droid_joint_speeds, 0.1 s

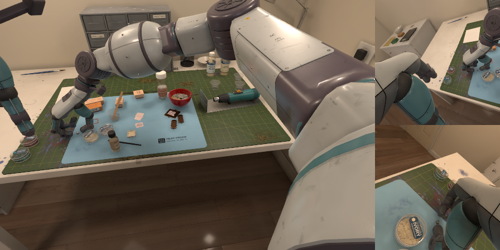R joints -47 131 64 77 132 -44 -54, 866 -285 1, 0 2 -100, 47 88 1, 10, tips 24 37 133, 26 80 135, 9 54 93. L joints 135 19 -82 109 65 -97 87, 691 -128 256, 0 0 -100, -100 0 0, 119, tips 22 14 152, 30 -130 154, 6 -130 154. Torso joints 282. Camera 228 -69 488, 45 -63 -63, -81 -59 0

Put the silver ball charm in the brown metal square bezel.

[-0.04, 0.01, 0.00, -0.01, 0.01, 0.02, -0.03, 0.92, 0.000, 0.000, 0.000, 0.000, 0.000, 0.000, 0.000, 0.000, 0.000, 0.00, 0.00, 0.00, -0.01, 0.00, 0.00, -0.01, 0.00, 0.000, 0.000, 0.000, 0.000, 0.000, 0.000, 0.000, 0.000, 0.000, 0.000]
